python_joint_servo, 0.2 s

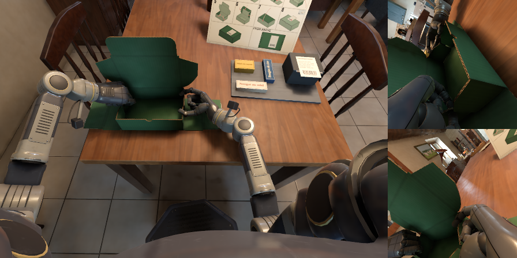R joints 30 -2 -29 90 84 -45 -1, 499 -30 826, 17 98 -9, 99 -17 1, 41, tips 21 7 119, 18 84 120, 6 44 74, -10 40 66, -21 39 60. L joints 48 47 -61 77 79 -73 -90, 554 175 791, 41 -9 -91, 5 100 -7, 0, tips 17 -35 106, 19 -49 107, 7 -46 63, -10 -43 56, -22 -42 51. Torso joints 495. Base. Head -9 60. Camera 93 -11 1339, 49 -8 -87, -16 -99 0
right.servo_j([0.529, -0.028, -0.499, 1.576, 1.473, -0.782, -0.015])
right.gripper.move(0.041)
right.move_thumb(0.021, 0.007, 0.119)
right.move_index(0.018, 0.084, 0.120)
right.move_middle(0.006, 0.044, 0.074)
right.move_ring(-0.010, 0.040, 0.066)
right.move_little(-0.021, 0.039, 0.060)
left.servo_j([0.839, 0.817, -1.059, 1.347, 1.371, -1.281, -1.570])
left.gripper.move(0.000)
left.move_thumb(0.017, -0.035, 0.106)
left.move_index(0.019, -0.049, 0.107)
left.move_middle(0.007, -0.046, 0.063)
left.move_ring(-0.010, -0.043, 0.056)
left.move_little(-0.022, -0.042, 0.051)
torso.move(0.495)
base.move(0.000, 0.000, 0.000)
head.move(-0.160, 1.052)

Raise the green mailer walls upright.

right.servo_j([0.526, -0.026, -0.503, 1.547, 1.491, -0.776, -0.046])
right.gripper.move(0.045)
right.move_thumb(0.002, 0.007, 0.118)
right.move_index(0.012, 0.092, 0.119)
left.servo_j([0.836, 0.821, -1.056, 1.343, 1.371, -1.286, -1.566])
left.gripper.move(0.001)
left.move_thumb(0.017, -0.033, 0.106)
left.move_index(0.019, -0.051, 0.108)
torso.move(0.493)
